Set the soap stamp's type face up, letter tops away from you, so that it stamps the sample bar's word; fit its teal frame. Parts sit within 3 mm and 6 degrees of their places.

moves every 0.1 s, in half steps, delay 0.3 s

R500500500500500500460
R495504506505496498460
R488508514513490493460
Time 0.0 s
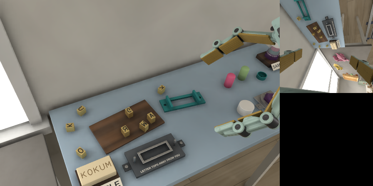C547 R540599344432573510500514401176e647441290

R474516529527480487500
R456524541541470478460
R431536543544472471460
R401544539541484469460
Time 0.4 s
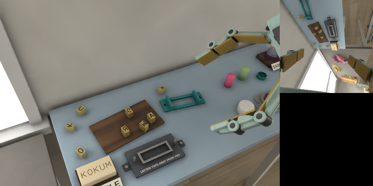C547 R538600346434574511506519402159e645441291

R384546523535494471460
R378544509532496474460
R377536506531500475460
R378532513532502478462
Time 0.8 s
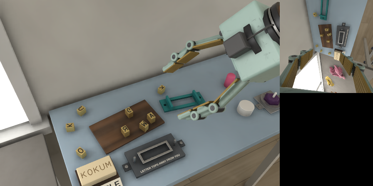C547 R523608354446581522528542414101e631446294

R382532522535492475500
R392536530543472468500
R399538533547456461500
R402540533549450458500
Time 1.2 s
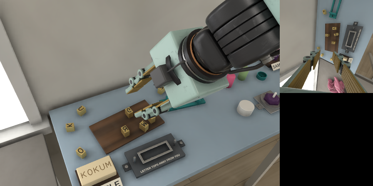C547 R499619356461584538538552424044e606457292

R401544534549450453500
R399548533548450451500
R400552532546452450500
R403558531546454450500
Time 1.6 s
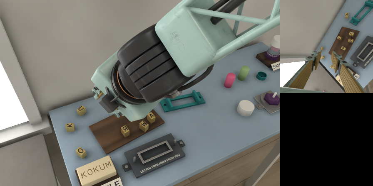C547 R479627362472580552573553458042e583472291

R407566528543458452500
R413578525539464455500
R431580520532472465500
R452576514524480479500
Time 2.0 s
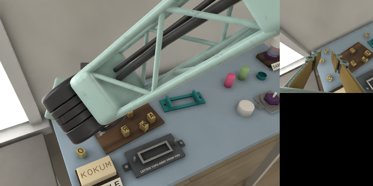C547 R460638369481572567597526499042e561493290

R473560509516486490500
R489542503508492497500
R496526503
hold
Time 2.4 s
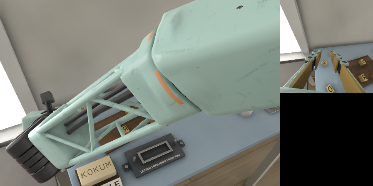C547 R447654372486563576598501517042e544517289

hold
hold
R500500500500500500500
R500506500
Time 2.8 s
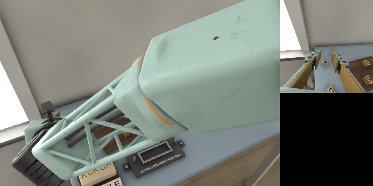C547 R446658373485562577598500520042e541523289

R500516500
R501530503
R501544503
R502546501
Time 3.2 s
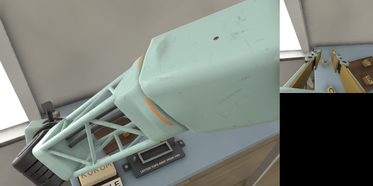C547 R446659373484562577598500520042e541523289

R500534500
R500518500
hold
hold
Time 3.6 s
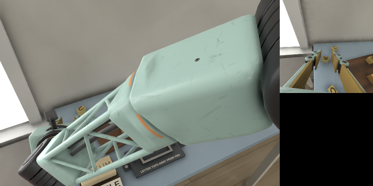C547 R446667373485562577598500519042e538528289

hold
R500500500500500500476
hold
hold
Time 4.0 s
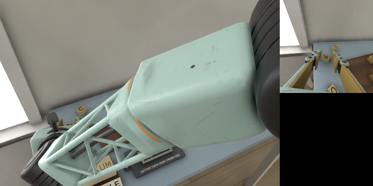C547 R446669373484561577598500520042e538530290

hold
hold
hold
hold
hold
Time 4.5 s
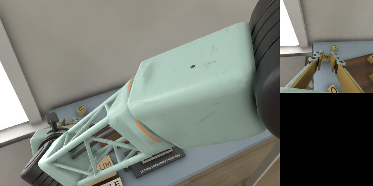C547 R446669373484561577598500520025e538530290

R498486499500502500490
R501468498500500500500
R509444496505492496500
R520430492509482491500
R534440486515472485500
R548462482519462481500
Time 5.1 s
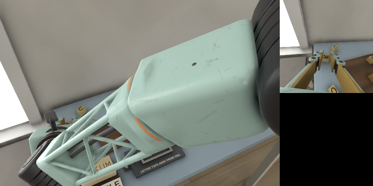C547 R446666373485561578598500519025e538528289

R555486481520458479500
R558496480517456480500
R557498482512458481500
R557500482508458484500
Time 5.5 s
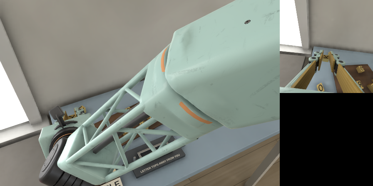C547 R452655370474556579592489538025e545514287

R557500485503460486500
R558502487500460487500
R557502489497460489500
R560500488496462491500
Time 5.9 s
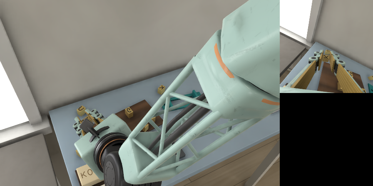C547 R464654366456551574573474562025e552505291

R559500490495462493500
R558498492492464494500
R558500492490464497500
R558498492490464497500
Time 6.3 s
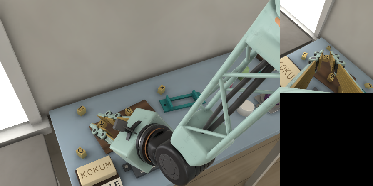C547 R476654363441555559551469580025e562496300

R559498495489464499500
R558498496488466498500
R558498496487466500500
R558500496486466502500
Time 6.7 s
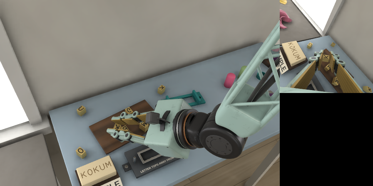C547 R489654360430559541529471591025e573490313

R558500496486464502500
R558498496487464503500
R558498496487464503500
R556500497487464503500
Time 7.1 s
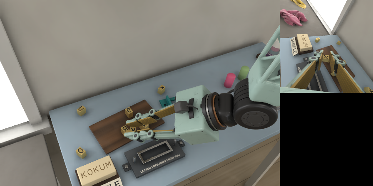C547 R501654359424562520508479597025e585486327

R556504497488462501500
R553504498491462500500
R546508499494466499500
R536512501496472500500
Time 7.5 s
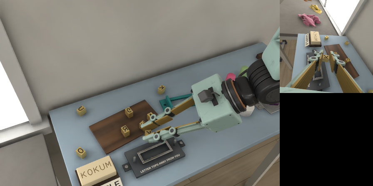C547 R513654356421562496485487598025e598486341

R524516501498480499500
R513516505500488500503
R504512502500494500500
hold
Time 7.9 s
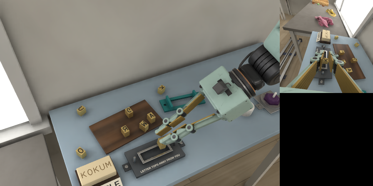C547 R523655355425561475462491592015e606489352

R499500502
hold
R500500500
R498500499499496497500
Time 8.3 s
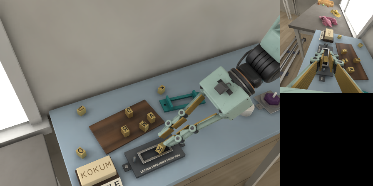C547 R525658355427561471457492590018e606492355

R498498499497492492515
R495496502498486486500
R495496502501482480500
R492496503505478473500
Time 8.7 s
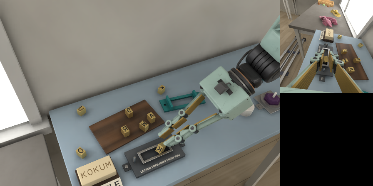C547 R525658355427561470456492590018e606492355

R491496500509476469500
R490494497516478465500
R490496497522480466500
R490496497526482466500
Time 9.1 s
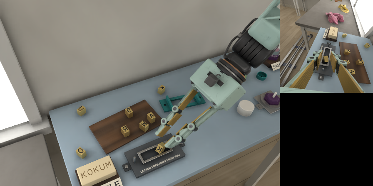C547 R524657355440570462445498584033e605489351

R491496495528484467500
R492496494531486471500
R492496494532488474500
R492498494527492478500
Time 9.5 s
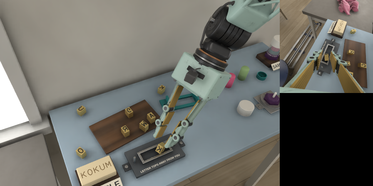C547 R522656355463586464433502574033e599484340

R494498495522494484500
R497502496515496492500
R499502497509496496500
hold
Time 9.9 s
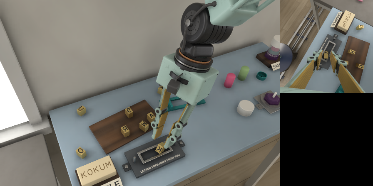C547 R521655354482596480428501569033e593480327

hold
hold
R501510498
R499522497500498500500
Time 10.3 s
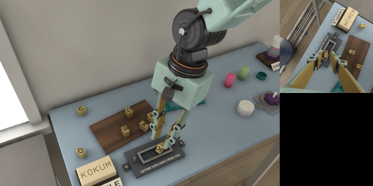C547 R520655354486598486426499567033e591479323

R498538499500496500500
R498546499
R500540500500498500500
R500528500
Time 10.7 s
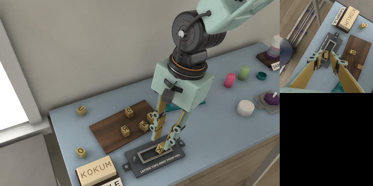C547 R520657354486598486426499567033e590480323

hold
R500502500
hold
R500500500500500500477
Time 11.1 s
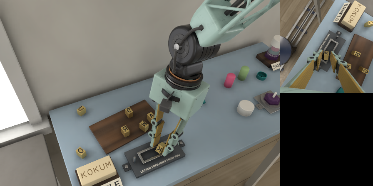C547 R520665354487598486424499565033e586485326

hold
hold
hold
hold
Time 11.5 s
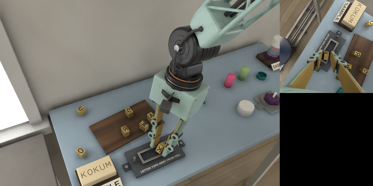C547 R520666354487598486424499565033e586486326

hold
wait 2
R500488500
R504474502497502501500
R517458507488506505500
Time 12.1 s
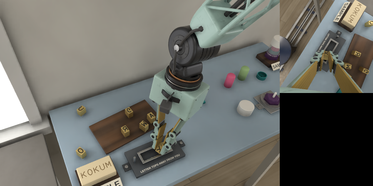C547 R520666354487598486424499565017e586486326

R532454517477508510500
R547466522464512517500
R552480525458516525500
R554492526457520532500
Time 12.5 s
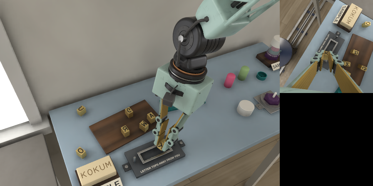C547 R522660354484597482426500567017e589483326

R554494526460524533500
R555498524465528536500
R556502522470530536500
R558504519475532539500
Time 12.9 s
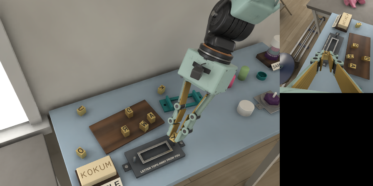C547 R532656359465585461434507575017e602483342

R557506516479534536500
R556508513484540535500
R557514512491542531500
R556526509498542526500
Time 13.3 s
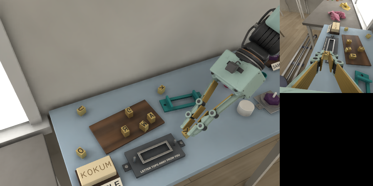C547 R544656363437565458450507586017e617490361

R551538506503540520500
R535552502503528511500
R518562500503514504500
R504554500
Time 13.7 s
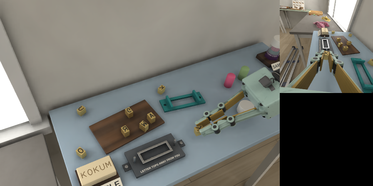C547 R555660366415547478477503597017e629500376

R500536500
R500516500501500498500
hold
hold
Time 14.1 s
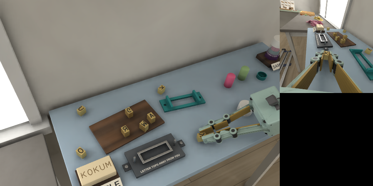C547 R559671366411544487486500599017e630515387

R500500500500500500517
hold
hold
hold
